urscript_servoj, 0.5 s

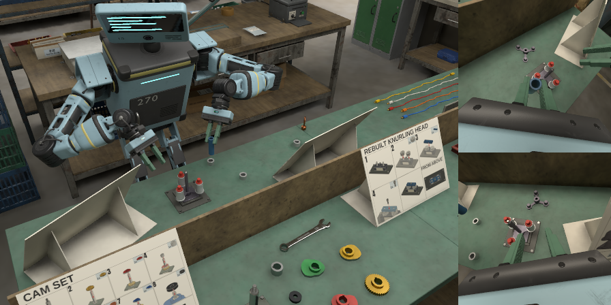R joints 74 50 -48 137 44 -83 -133, 481 -169 179, 65 27 -71, 39 -92 0, 42. L joints 106 39 -73 117 -110 64 29, 515 42 232, 43 -54 -73, -78 -63 0, 20. Torso joints 431. Base. Camera 1640 -552 1130, -69 41 -60, 51 86 0
servoj([1.2829, 0.8776, -0.8434, 2.3914, 0.7707, -1.4530, -2.3253]) # right
rq_move(157) # right
servoj([1.8466, 0.6793, -1.2802, 2.0490, -1.9215, 1.1212, 0.5039]) # left
rq_move(208) # left
set_torso([0.431])
set_base([0.000, 0.000, 0.0000])

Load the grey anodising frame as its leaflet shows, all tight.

servoj([1.2843, 0.8759, -0.8436, 2.3919, 0.7707, -1.4545, -2.3248]) # right
servoj([1.8376, 0.3826, -1.3178, 1.8363, -1.9657, 1.0901, 0.4475]) # left
rq_move(255) # left
